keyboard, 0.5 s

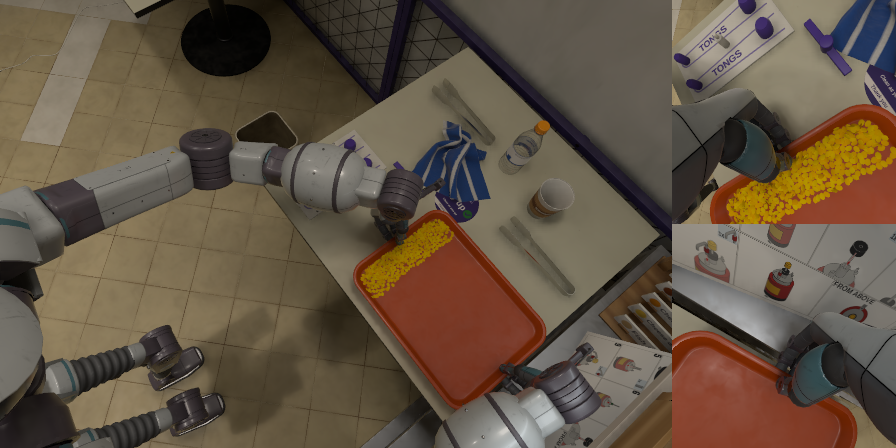R 438 1068 17, -34 82 46, 48 58 -66, 0, tips 22 56 151, 33 76 153, 9 75 153. L 198 1068 340, 34 81 -47, 48 -58 -66, 0, tips 22 -55 151, 33 -74 154, 8 -74 153. Base. Camera 1884, 3 94 33, 100 -3 0

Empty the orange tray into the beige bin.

R> a65 r28 w40 q2 middle 0 -2 -1 L> a77 r29 w32 q2
